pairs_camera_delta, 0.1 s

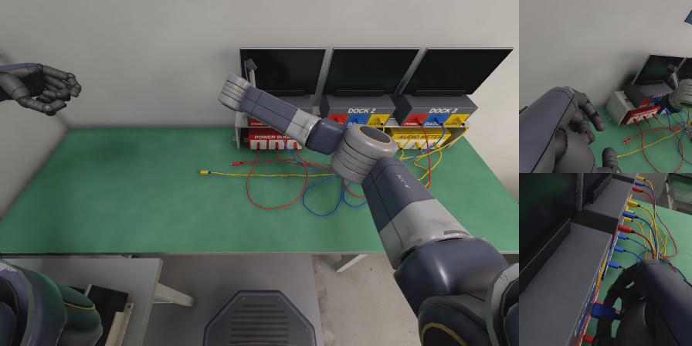R 66 -159 687, 3 17 98, 100 2 -3, 5, tips 17 33 106, 18 60 109, 6 45 63, -10 43 56, -22 42 51. L -384 -146 436, 81 46 36, -19 79 -58, 12, tips 18 -28 107, 17 -66 108, 6 -43 74, -10 -40 66, -21 -39 59. Base. Head 0 54. Camera 1407, 0 -59 -81

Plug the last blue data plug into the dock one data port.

R: position x=+0 y=-4 z=+3 rotation rx=+0.3 ry=-0.8 rz=+1.0 grip=-5 thumb thumb_x=+4 thumb_y=+23 thumb_z=-14 index index_x=+4 index_y=-22 index_z=-15 middle middle_x=+0 middle_y=+0 middle_z=+0 ring ring_x=+0 ring_y=+0 ring_z=+0 little little_x=+1 little_y=+0 little_z=+1 | L: position x=+0 y=-1 z=+1 rotation rx=-0.1 ry=+0.0 rz=+0.0 thumb thumb_x=+0 thumb_y=+0 thumb_z=+1 index index_x=+0 index_y=+0 index_z=+0 middle middle_x=+0 middle_y=+0 middle_z=+0 ring ring_x=+0 ring_y=+0 ring_z=+0 little little_x=+0 little_y=+0 little_z=-1 | base forward=+0 left=+0 turn_left=+0.0 | head pan=-0.2 tilt=-0.1
